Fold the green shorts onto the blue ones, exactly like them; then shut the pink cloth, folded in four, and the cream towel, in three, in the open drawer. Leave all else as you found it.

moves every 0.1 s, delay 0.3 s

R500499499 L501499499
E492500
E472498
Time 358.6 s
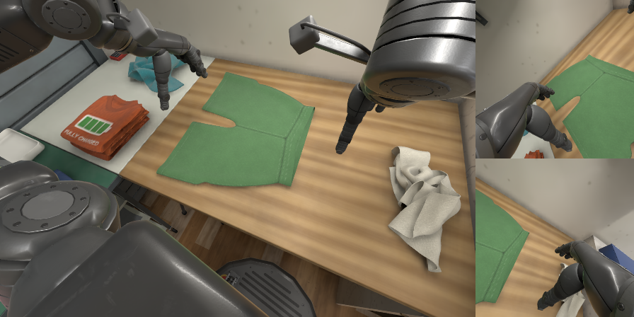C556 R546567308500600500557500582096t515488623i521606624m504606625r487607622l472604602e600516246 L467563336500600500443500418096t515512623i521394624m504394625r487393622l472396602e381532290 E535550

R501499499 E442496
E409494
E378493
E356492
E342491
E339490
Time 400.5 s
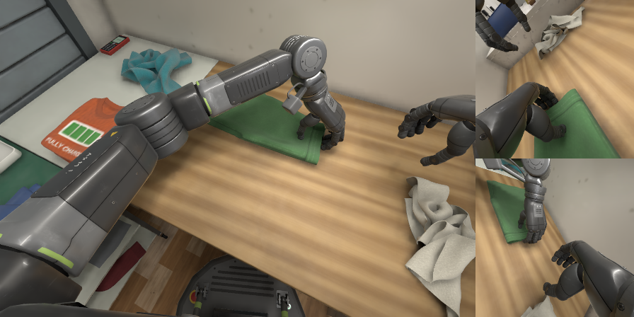C558 R585576301500600500482500598048t515515624i521578625m504578625r487579621l473581609e637543217 L549605326494600503408493539042t515482624i521424626m504426626r487425622l473423609e462567306 E505550

L496502500500500499500t500496500r500505500l500505500
L496502500t500496500i500504500m500505500r500505500l500505500
Lt500496500i500506500m500506500r500505500l500505500
L496503501t500496500m500506500r500505500l500505500
Lt500495500i500505500m500506500r500505500l500505500
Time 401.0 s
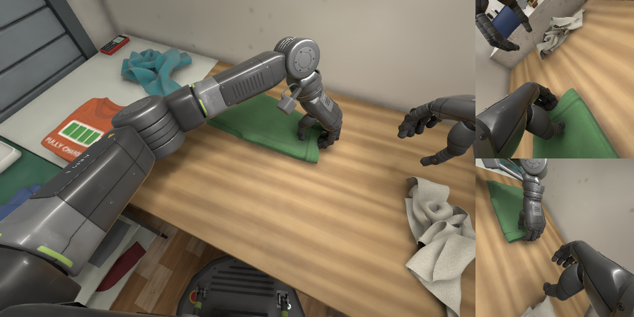C558 R585576301500600500482500598048t515515624i521578625m504578625r487579621l473581609e638543217 L548605326496600502408496540031t515478624i521431626m504433626r487432622l472431609e460568306 E505550

L496502501i500506500m500506500r500506500l500505500
Lt500495500i500506500m500506500r500506500l500505500
L496503501t500494500i500506500m500506500r500506500l500505500
Lt500494500i500507499m500506499r500506500l500505500
L496503500t500494500i500507500m500507500r500506500l500505500
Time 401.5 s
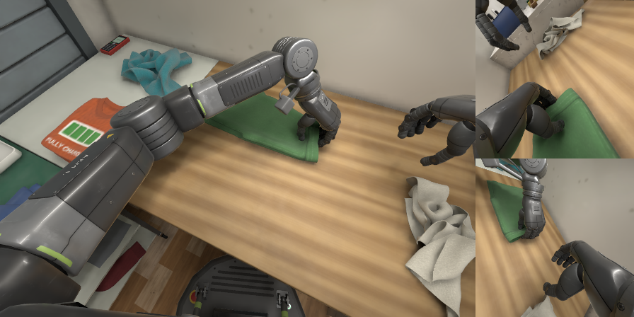C558 R585576301500600500482500598048t515515624i521578625m504578625r487579621l473581609e638543217 L547605327496600502408496540020t515474624i521438626m504441626r487439622l472438609e459568306 E505550

L496502500t500498500i500506500m500506500r500506500l501506500
L496503501i500506499m500507499r500506499l501506500
L496503501i500508498r500506499l500506500
Lt501487497m501505497
Lt503469489i498514494m501509495
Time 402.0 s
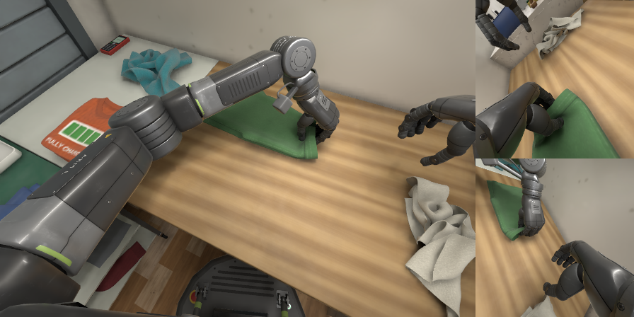C558 R585577301500600500482500598048t515515624i521578625m504578625r487579621l473581609e638543217 L546605327496600502408496540009t515472625i521447626m504449627r487449622l472447609e458568306 E505550

Lt506455478i497522488m502513492
Lt507454475i497524487m502514492
Lt507455475
Li497526486m503514492
Lt506456475m503515492
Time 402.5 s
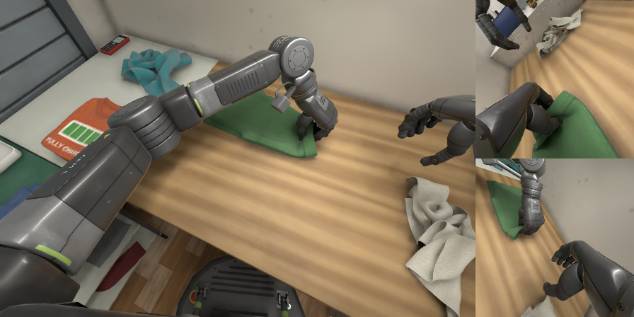C558 R585576301500600500482500598048t515515624i521578625m504578625r487579621l473581609e638543217 L546605327496600502408496540002t515467624i521449626m502451626r487453621l472451609e458568306 E505550

Li496527486
Lt506456475
hold
Lt506455475
L499499499
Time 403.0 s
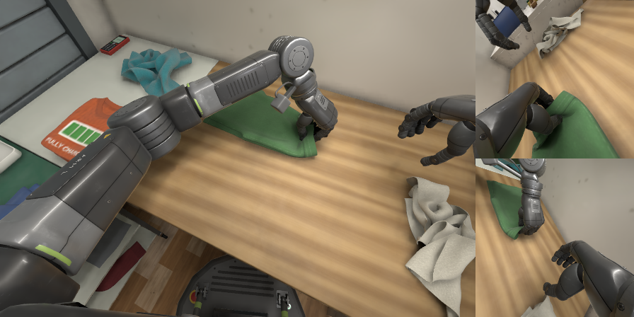C558 R585576301500600500482500598048t515515624i521578625m504578625r487579621l473581609e638543217 L546605327496600502408496540001t515466624i522449626m504451626r487453621l472451609e458568306 E505550

L498498500
L497498500t506455474i496528485
L496493500
L495487501
L493481502499500499500
L491478503
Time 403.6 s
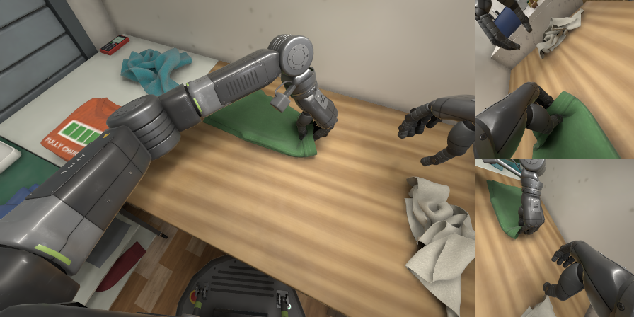C558 R585576301500600500482500598048t515515624i521578625m504578625r487579621l473581609e637543217 L545604327496600502408496540000t515465624i522449626m504450627r487453621l472451609e458568306 E505550

L489477504499500498500
L488477504
L486479504499500498500
L485479505
L484480505
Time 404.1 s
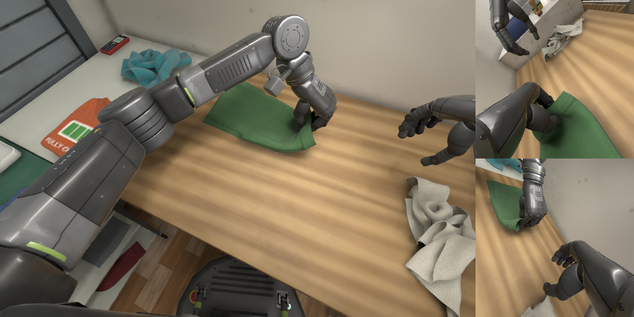C558 R585576301500600500482500598048t515515624i521578625m504578625r487579621l473581609e638543217 L541594329498600501408498540000t515465624i522449626m504450627r487453621l472451609e455564308 E505550

L484480506
L483481506
L482482507
L482484506
L484488505
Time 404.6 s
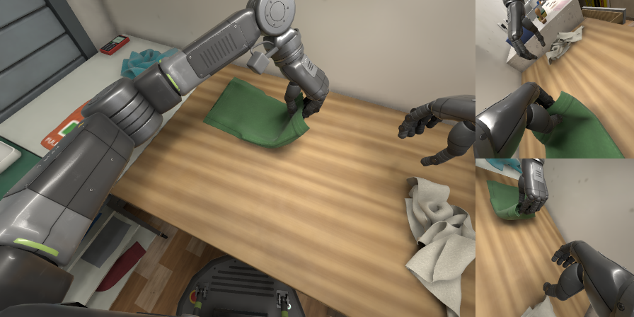C558 R585576301500600500482500598048t515515624i521578625m504578625r487579621l473581609e638543217 L535586332499600500408499540000t515465624i522449626m504450627r487453621l472451609e450561309 E505550

L489491503
L492494502
hold
L497498500
hold
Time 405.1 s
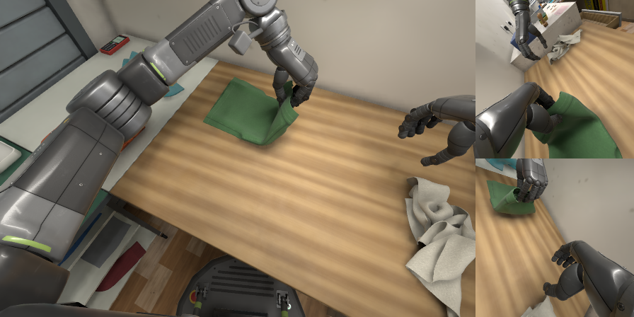C558 R585576301500600500482500598048t515515624i521578625m504578625r487579621l473581609e638543217 L529581334499600500408499540000t515465624i522449626m504450627r487453621l472451609e446558309 E505550

L499499499500500499500
hold
L499499499
hold
L498498500
L496496500
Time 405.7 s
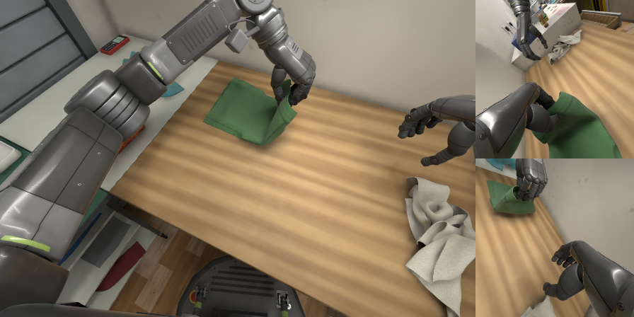C558 R585576301500600500482500598048t515515624i521578625m504578625r487579621l473581609e638543216 L528581335500600500408500539000t515465624i522449626m504450627r487453621l472451609e446559309 E505550

L493494502e495494501
L488491504500500499500
L484489506
L479487508499500498500
L477487508499500498500
L476488509499500498500
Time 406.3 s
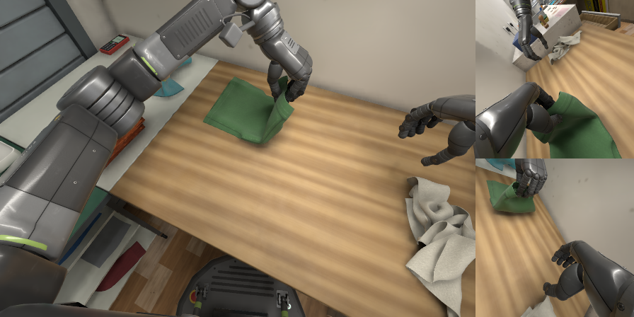C558 R585576301500600500482500598048t515515624i521578625m504578625r487579621l473581609e638543216 L524578336501600500408501539000t515465624i522449626m504450627r487453621l472451609e443557310 E505550

L477490509500500498500
L477493509500500498500
L477496509499500498500
L477498509498500497500
L477501508498500496500
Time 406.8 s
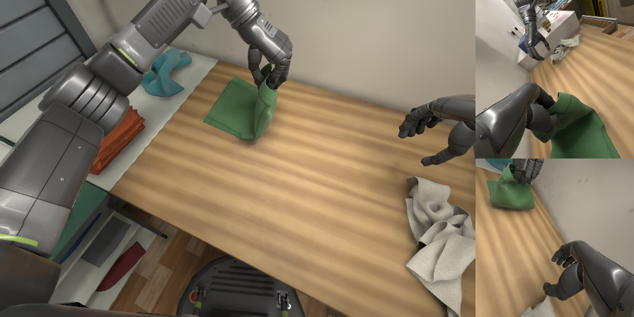C558 R585576301500600500482500598048t515515624i521578625m504578625r487579621l473581609e638543216 L513573341505600498408505539000t515465624i522449626m504450627r487453621l472451609e437556309 E505550

L477503508498500495500
L477505508498500495500
L478506508498500495500
L478507508498500495500
L479507508498501495500
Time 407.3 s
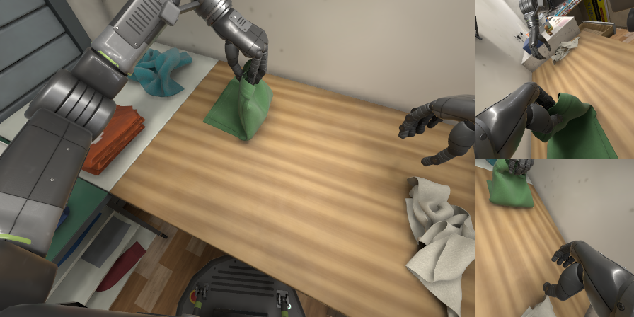C558 R585576301500600500482500598048t515515624i521578625m504578625r487579621l473581609e638543216 L504574345511599495409512539000t515464624i522449626m504450627r487453621l472451609e430558308 E505550

L480508508498500495500
L481509507498500495500e490505496
L481510507498500495500
L482512506498500495500
L483514506498500495500
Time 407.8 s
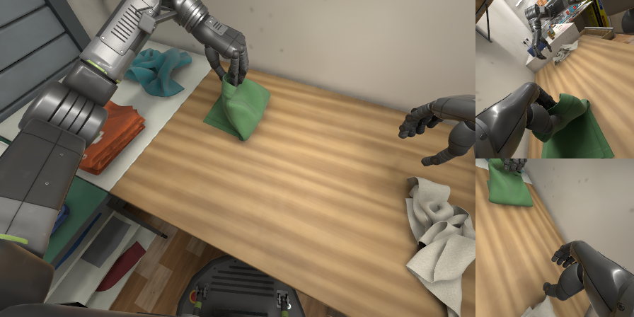C558 R585576301500600500482500598048t515515624i521578625m504578625r487579621l473581609e638543216 L495578349519598492410521539000t515464624i522449626m504450627r487453621l472451609e425562306 E505550

L483516506498500495500
L484517506498500495500
L485517505498500495500
L485517505498500495500
L484517505498500496500
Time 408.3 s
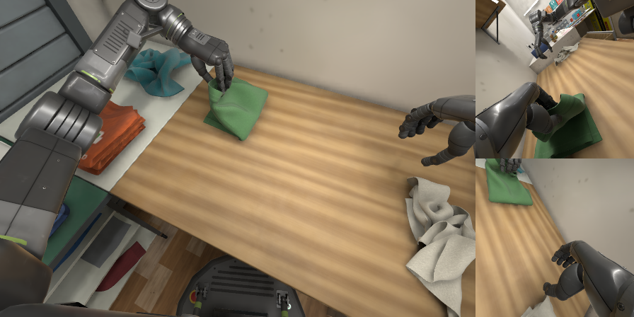C558 R585576301500600500482500598048t515515624i521578625m504578625r487579621l473581609e638543216 L488586352527595488412530538000t515464624i522449626m504450627r487453621l472451609e422566304 E505550

L485517505498500495500
L486518505499500495500
L488517504499500496500
L489514503499500497500
L492511502499501497500
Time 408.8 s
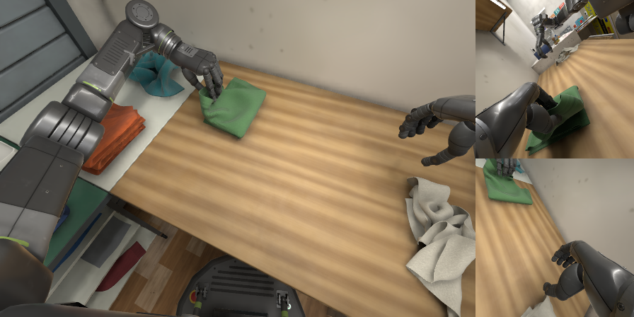C558 R585576301500600500482500598048t515515624i521578625m504578625r487579621l473581609e638543216 L481595355536592485415539536000t515464624i522448626m504450627r487453621l472451609e422570303 E505550

L494508501
L496504501499500499500
hold
L499499499500500500500
hold
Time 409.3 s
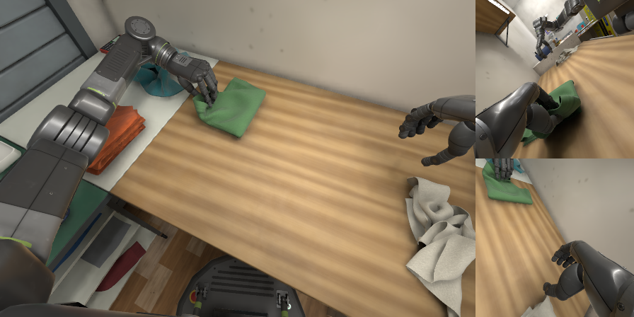C558 R585576301500600500482500598048t515515624i521578625m504578625r487579621l473581609e638543216 L478600356539591483417542536000t515464624i522448626m504450627r487453621l472451609e423571303 E505550

L499499499
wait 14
Lm502517490
hold
hold
hold
Lt507457476m503516490
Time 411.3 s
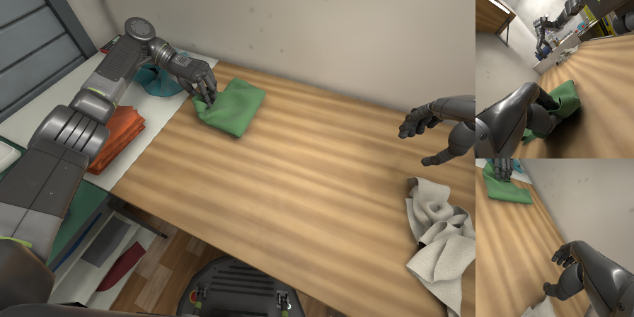C558 R585576301500600500482500598048t515515624i521578625m504578625r487579621l473581609e638543216 L478600356539591483417542536000t514464624i522449626m503450627r487453621l472451609e423571303 E505550

Lt506465482i497519490m502509493r500495501l499495501
L498499500501500502500t502491496i499498499m501489500r499482502l498486502
L497499500501500503500t501516501i499479500m500475501r500475501l500475500
L497498500502500504500t501523501i499476499m501480499r500476500l502475499
L497498500502500504500t501526501i499477498m501485497r501487499
L496498500502500504500t500511500i500490499m501493498r501493499l501493499
L496498500502500504500t500502500i500498500m500496499
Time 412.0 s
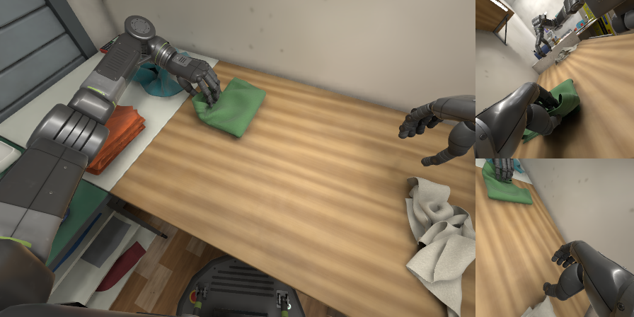C558 R585576301500600500482500598048t515515624i521578625m504578625r487579621l473581609e638543216 L478600357536592484416539536029t515474624i521432626m503429627r487429623l471427610e423570303 E505550

L496498500502500505500t500498500m500499500
L497498501503500505500t500498500
L497498501502500505500i500501500
L496499500502500504500
L496499500502500504500
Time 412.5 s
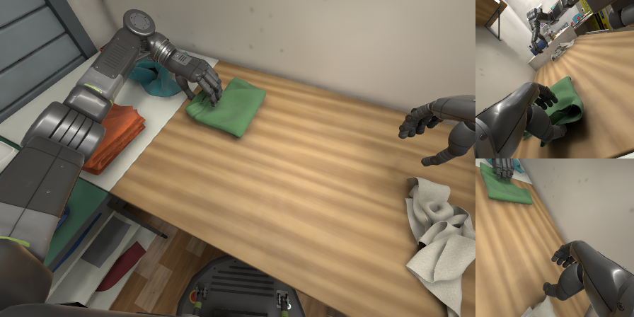C558 R585576301500600500482500598048t515515624i521578625m504578625r487579621l473581609e638543216 L476600358528595488413530538047t515484624i521422625m504423625r488422622l472420609e422569303 E505550

L496499500503500505500
L497498501502500505500
L497498500502500505500
L497498500502500504500e497494501
L497498500502500503500
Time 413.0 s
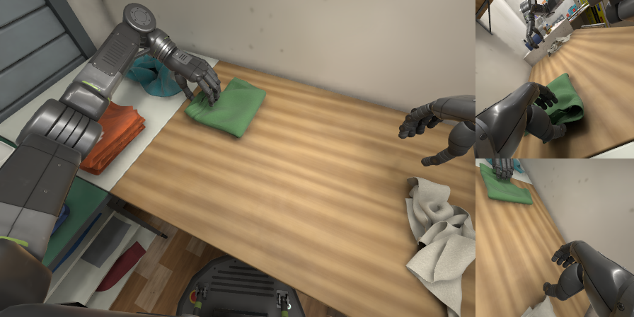C558 R585576301500600500482500598048t515515624i521578625m504578625r487579621l473581609e638543216 L474599358521597491411523539046t515484624i521423625m504423625r488422622l472420609e421568303 E505550

L497498500501500502500
hold
L499500499500500501500
hold
L499499499
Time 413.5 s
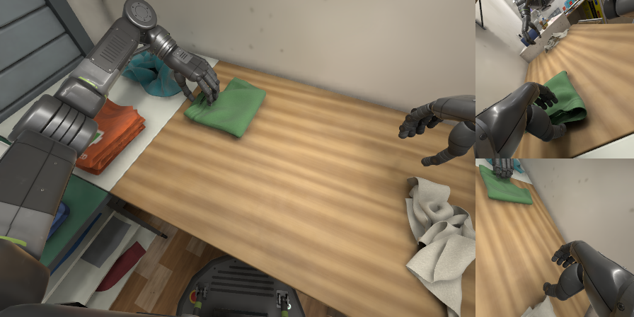C558 R585576301500600500482500598048t515515624i521578625m504578625r487579621l473581609e638543216 L473599359517598493410518539046t515484624i521423625m504423625r488422622l472420609e420566304 E505550

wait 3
L499499500501500501500
L498500500502500504500
L497500501504500508500
L495500502505500511500
L491500505506500513500
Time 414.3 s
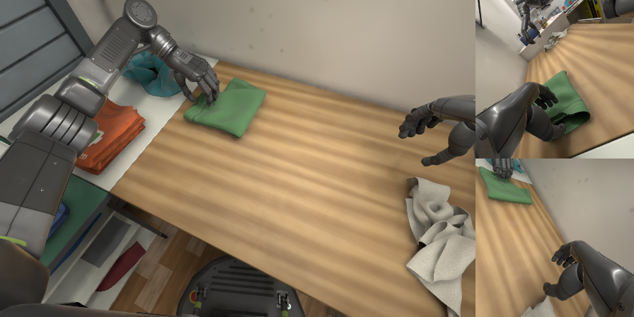C558 R585576301500600500482500598048t515515624i521578625m504578625r487579621l473581609e638543216 L473599359515599494409516539046t515484624i521423625m504423625r488422622l472420609e420566304 E505550

L486501507506500514500
L482501509506500513500
L478499510505500510500
L476494509503498506500
L476486507502496503500
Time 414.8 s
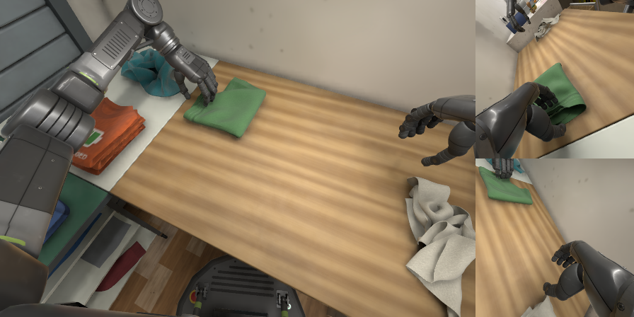C558 R585576301500600500482500598048t515515624i521578625m504578625r487579621l473581609e638543216 L468600362494600503408493540046t515484624i521423625m504423625r488422622l472420609e420562305 E505550

L481480501501493501500
L487477496500491499500
L492476492499489498500
L494476492499487498500
L494476491500487498500e480494492
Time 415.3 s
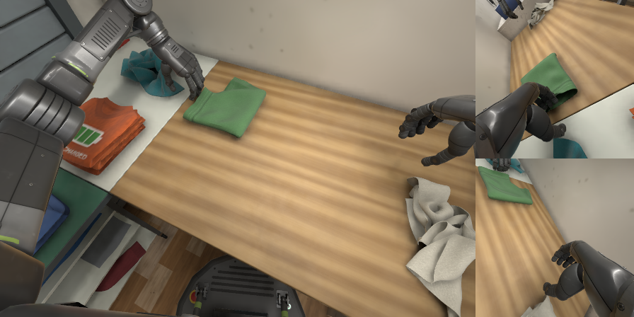C558 R585576301500600500482500598048t515515624i521578625m504578625r487579621l473581609e638543216 L458594364488599505406487532046t515484624i521423625m504423625r488422622l472420609e415558304 E505550

L494477491500487497500
L493477490500488497500
L494479490499487497500
L493480489499487498500
L493482489500486498500
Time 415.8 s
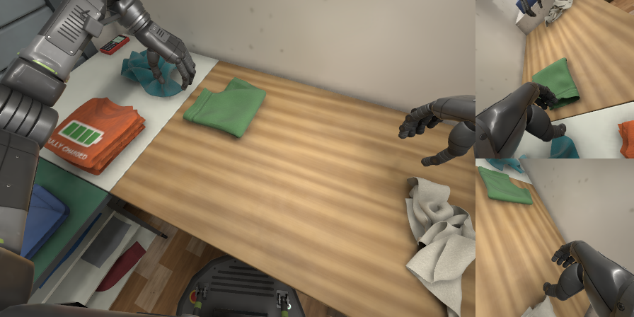C558 R585576301500600500482500598048t515515624i521578625m504578625r487579621l473581609e638543216 L456585361491600503401490514046t515484624i521423625m504423625r488422622l472420609e406556300 E505550

L493483488500486498500
L492484487500485497500
L492485485500485497500
L492485484501485498500
L493486483501486498500
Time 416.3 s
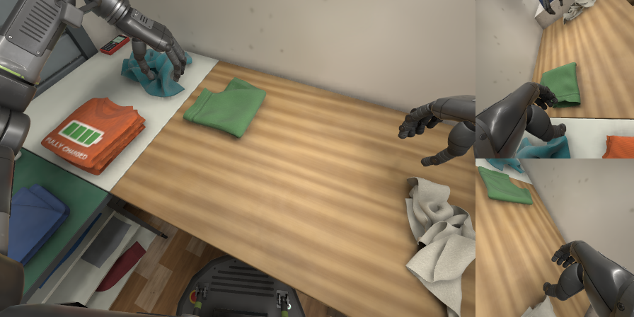C558 R585576301500600500482500598048t515515624i521578625m504578625r487579621l473581609e638543216 L453576356494600500401494492046t515484624i521423625m504423625r488422622l472420609e398556295 E505550

L493486483500486498500
L492487482500485498500
L492489482500485498500
L493491483501487498500
L494492485501489498500
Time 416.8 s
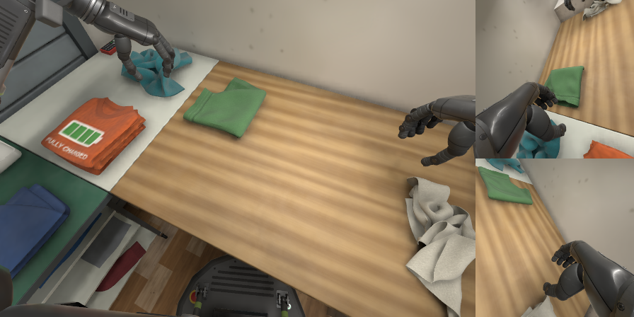C558 R585576301500600500482500598048t515515624i521578625m504578625r487579621l473581609e638543217 L450570349497600500405498468046t515484624i521423625m504423625r488422622l472420609e388556287 E505550

L496494489500493499500
L497496493500495499500
hold
L499499498500499500500
hold
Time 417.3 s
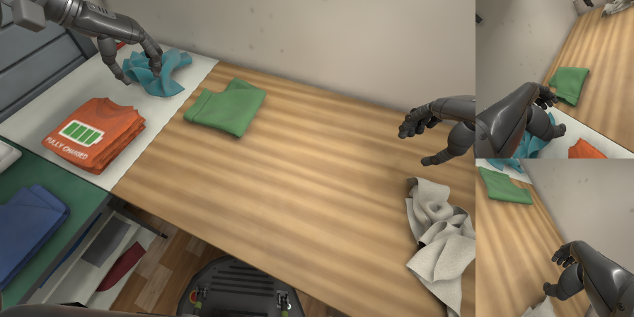C558 R585576301500600500482500598048t515515624i521578625m504578625r487579621l473581609e638543217 L448566343500600501413500451046t515484624i521423625m504423625r488422622l472420609e382555281 E505550

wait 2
B500500504
B501500517
B502500534
L499499500 B503499551
B504499562
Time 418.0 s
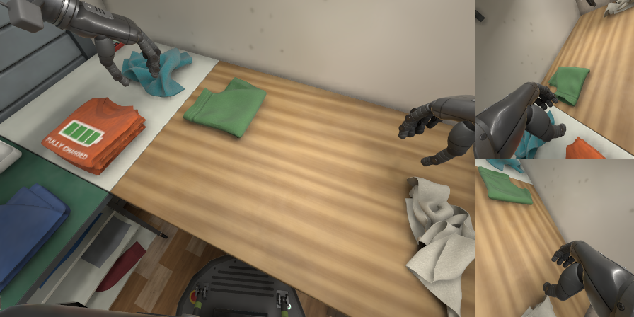C558 R585576301500600500482500598048t515515624i521578625m504578625r487579621l473581609e638543217 L447566342500600501413500450046t515484624i521423625m504423625r488422622l472420609e382555280 E505550

B504499569
B504500569
B503500564
B503500553
B502500537
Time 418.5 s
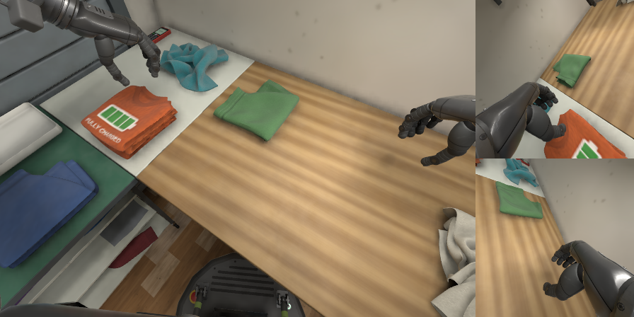C558 R585576301500600500482500598048t515515624i521578625m504578625r487579621l473581609e638543220 L447566342500600501413500450046t515484624i521423625m504423625r488422622l472420609e380555277 E505550

B501500520
hold
hold
hold
hold
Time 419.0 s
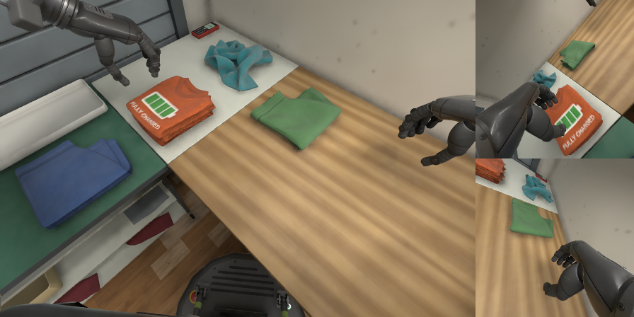C558 R585576301500600500482500598048t515515624i521578625m504578625r487579621l473581609e638543216 L447566342500600501413500450046t515484624i521423625m504423625r488422622l472420609e382555280 E505550

hold
R498499502500499500500t500498500i500502500m500502500r500502500l500502500
R495500505501498500500
R491501511501497500500
R488502516501496500500
R483503522502494501500
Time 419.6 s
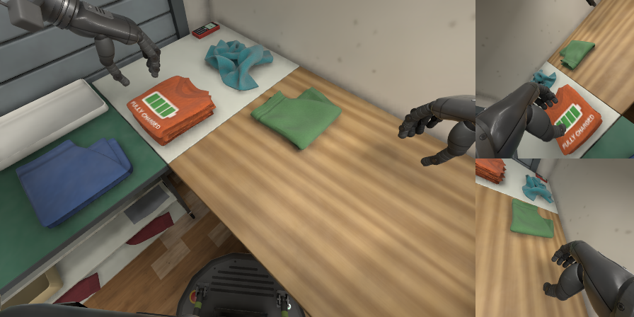C558 R585576302500600500481500598050t515515624i521579625m504579625r487580621l473582609e638542218 L447566342500600501413500450046t515484624i521423625m504423625r488422622l472420609e382555280 E505550

R480505525503493501500
R478507527503492501500
R479509527503492501500
R479510527503492501500
R479510526503492501500
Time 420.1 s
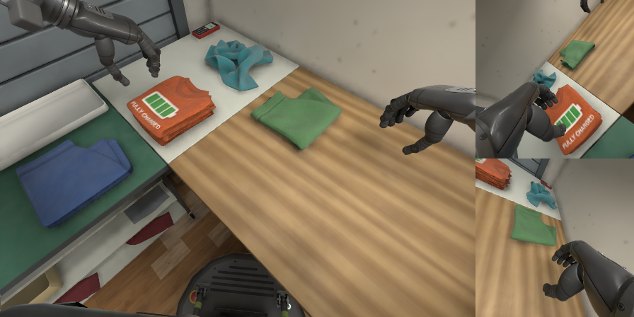C558 R578578311499600503473497596052t515514624i521580625m504580625r487581621l473583609e637539230 L447566342500600501413500450046t515484624i521423625m504423625r488422622l472420609e382555280 E505550

R479511525503492501500
R480512525503492501500
R480514524504492501500e492498525
R480515523504492501500
R480517522504493502500
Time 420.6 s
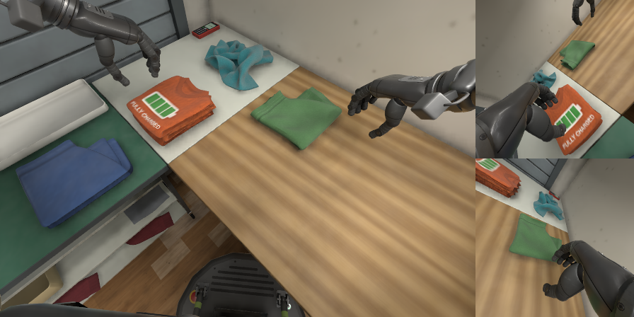C558 R568584324497600506460493591052t515514624i521580625m504580625r487581621l473583609e634538244 L447566342500600501413500450046t515484624i521423625m504423625r488422622l472420609e382555280 E505550

R481519521503493502500
R483519518503494502500
R486516514503495501500
R490511509502497501500
R494507505502498501500
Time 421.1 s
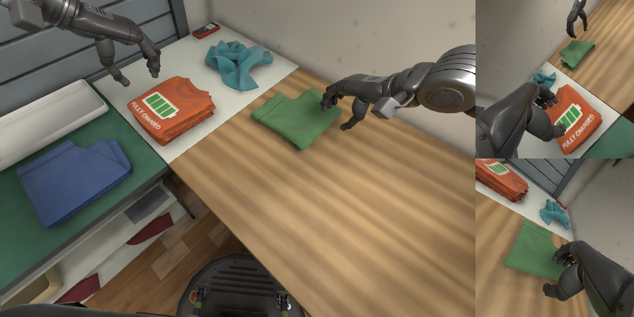C558 R558592336493599511449487585052t515514624i521580625m504580625r487581621l473583609e629539256 L447566342500600501413500450046t515484624i521423625m504423625r488422622l472420609e382555280 E505550

R497503502
hold
hold
hold
hold
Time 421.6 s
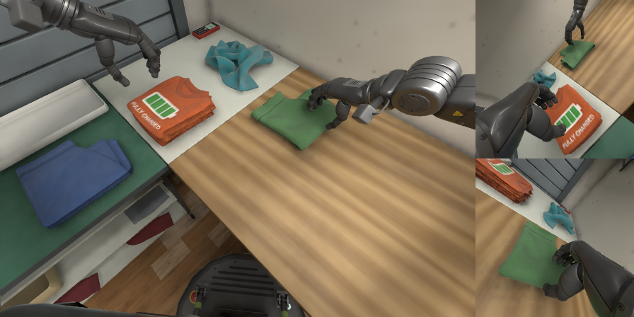C558 R554597340492599513446484583052t515514624i521580625m504580625r487581621l473583609e628541259 L447566342500600501413500450046t515484624i521423625m504423625r488422622l472420609e382555280 E505550

hold
R501498499
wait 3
R500500499
R501504498
R501508497
R502511496
R501512496
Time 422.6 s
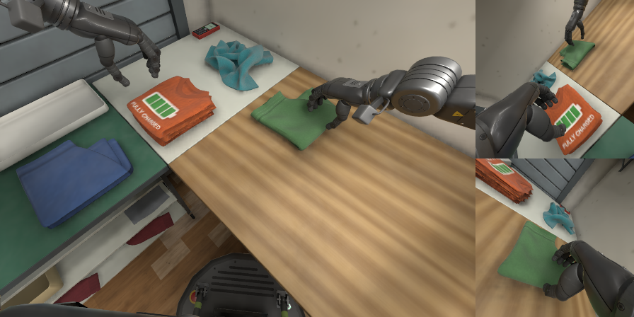C558 R555598339492599513446484583052t515514624i521580625m504580625r487581621l473583609e628541259 L447566342500600501413500450046t515484624i521423625m504423625r488422622l472420609e382555280 E505550

R501513497
R500512499
R500509500
R499505500
R500503499
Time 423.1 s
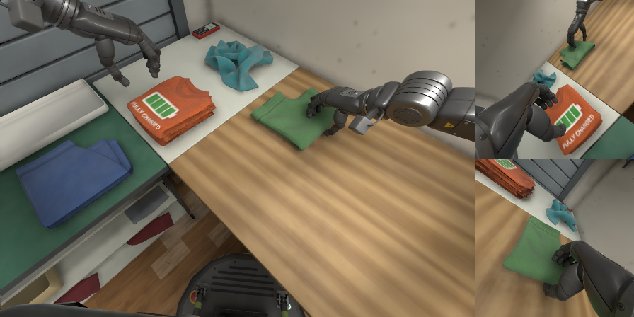C558 R555604339492599513446484583052t515514624i521580625m504580625r487581621l473583609e628544258 L447566342500600501413500450046t515484624i521423625m504423625r488422622l472420609e382555280 E505550

R500503499
hold
hold
hold
R501502499
hold
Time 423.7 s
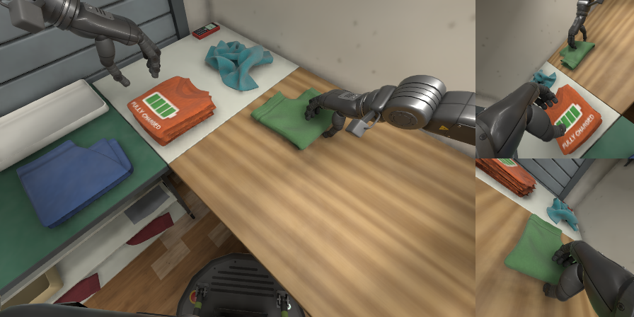C558 R555605339492599513446484583052t515513624i521580625m504580625r487581621l473583609e628544259 L447567342500600501413500450046t515484624i521423625m504423625r488422622l472420609e382555280 E505550

hold
Rt500500501m500500501
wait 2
R500502499
hold
Rm500501500
hold
Rt501499500
Rm500501499
hold
R501502499
Rt501502500i500497500m500498500r500497500l500497500
R500502500499500500500t500505500i500495500m500496501r500495500l500495500
R500502501i500495500m500496501r500495500l500495500
R499502502499500499500i500495500m500495500r500495500l500495500
R499502502499500499500t500505500i500495500m500494500r500495500l500495500
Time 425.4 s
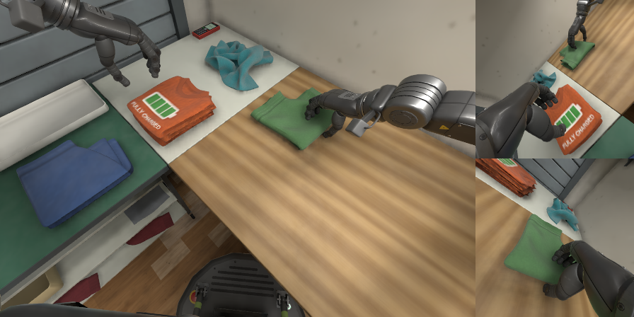C558 R555604339492599513446484583051t515514625i521579625m504580625r487579621l473581609e628544259 L447566342500600501413500450046t515484624i521423625m504423625r488422622l472420609e382555280 E505550

Ri500495500m500494500r500495500l500495500
R499502501t500505500i500495500m500495500r500495500l500495500
R500503501t500506500i500494500m500494500r500495500l500495500
R499503501t500506500i500494500m500494500r500495500l500495500
Rt500507500i500494500m500494500r500495500l500495500
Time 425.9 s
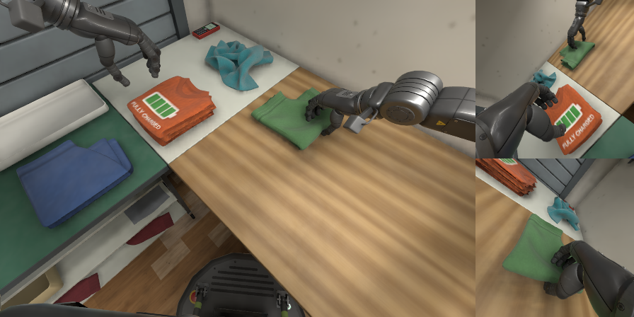C558 R555605340493599511446487583040t515518625i521572626m504574626r487571621l472573609e627544261 L447566342500600501413500450046t515484624i521423625m504423625r488422622l472420609e382555280 E505550

R500503501t500507499i500493499m500494499r500495500l500495500
R500503501t501508499i500493499m500493499r500495500l500495500
R500504500t500507499i500493499r500495500l500495500
R500504500i500494500m500495500r500495500l500495500
Rt500505500i500494500m500495500r500495500l500495500
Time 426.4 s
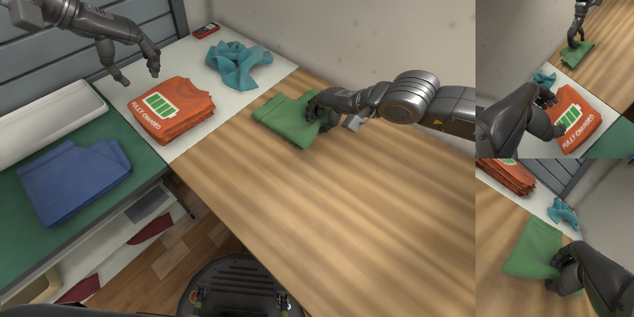C558 R554605341492599512445486583026t515525625i521565626m504567626r487563622l472565609e626544262 L447566342500600501413500450046t515484624i521423625m504423625r488422622l472420609e382555280 E505550

R500504500t500506500i500493500m500495500r500495500l500495500
R500504500t501507500m500494500r500495500l500495500
R500504500t501503500i500498499m500494500r500494500l501495500
R500505500t501503499m500494500r500494500l501495500
R500505500t501515496i500491497m500496498r500497500l500499500
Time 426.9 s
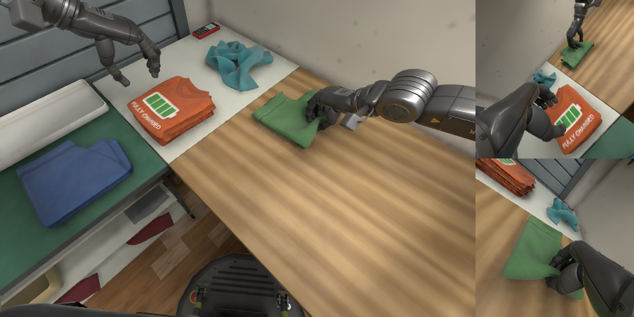C558 R553605342492599512446485583018t514528625i521560627m504562626r487556622l472557609e626544263 L447566342500600501413500450046t515484624i521423625m504423625r488422622l472420609e382555280 E505550

R500504500t503533488i499482494m501493496
Rt506546477i498475489m501489494l500501500
Rt507544475i498475487m501489494
Rt507541477m500489495
Rt507540477r502493497l500499500
